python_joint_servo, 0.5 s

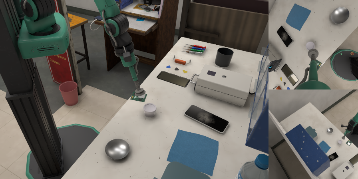R joints 47 36 -10 123 -1 10 -133, 386 -356 90, 24 -27 -93, -97 2 -25, 40. Torso joints 799. Camera 175 -986 651, 22 74 -63, 96 -28 0
arm.servo_j([0.827, 0.626, -0.170, 2.153, -0.022, 0.166, -2.326])
arm.gripper.move(0.040)
torso.move(0.799)

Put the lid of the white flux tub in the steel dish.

arm.servo_j([0.826, 0.829, -0.176, 1.913, 0.007, 0.281, -2.358])
